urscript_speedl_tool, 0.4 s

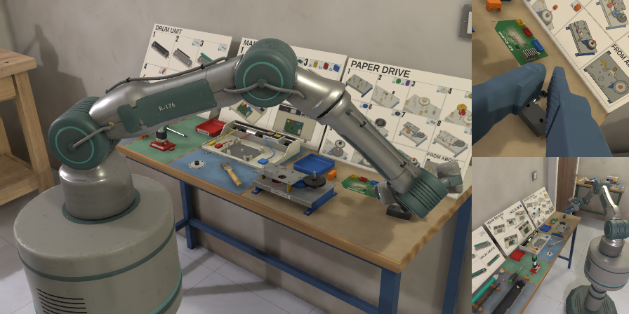R 349 658 1098, 9 45 89, 98 -21 0, 7. Base. Camera 741, -3 46 89, 100 6 0

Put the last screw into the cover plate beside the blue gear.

speedl(in_tool([0.147, -0.181, 0.000, 0.91, 0.21, -0.48]), a=5)
rq_move(241)
set_base([0.000, 0.000, 0.000])
